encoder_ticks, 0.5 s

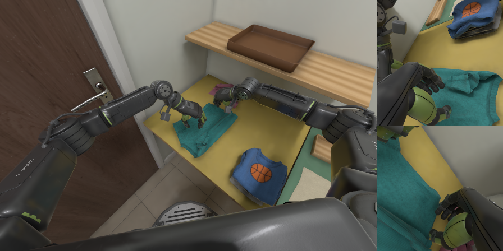R joints 62 51 -76 89 56 -47 0, 580 -259 66, 16 -24 -96, 77 64 -3, 29, tips 15 25 125, 21 69 125, 4 68 125, -13 69 121, -27 71 109. L joints 67 13 -78 75 96 -60 -46, 463 -90 90, -2 -7 -100, 15 99 -7, 34, tips 15 -22 124, 21 -71 125, 4 -71 125, -13 -72 122, -28 -73 109. Torso joints 384. Base. Head -8 54. Camera 96 -13 603, 58 -9 -81, -15 -99 0
2758,2623,1188,3063,2688,1516,2044,29,15,25,125,21,69,125,4,68,125,-13,69,121,-27,71,109,2813,2192,1160,2900,3137,1371,1520,34,15,-22,124,21,-71,125,4,-71,125,-13,-72,122,-28,-73,109,384,0,0,2048,1952,2659

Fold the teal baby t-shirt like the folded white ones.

2744,2627,1202,3047,2749,1577,1997,29,15,25,124,21,69,125,4,69,126,-13,69,121,-27,71,109,2830,2246,1121,3005,2977,1464,1860,34,15,-22,124,21,-71,125,4,-71,125,-13,-72,122,-28,-74,109,384,0,0,2048,1953,2659
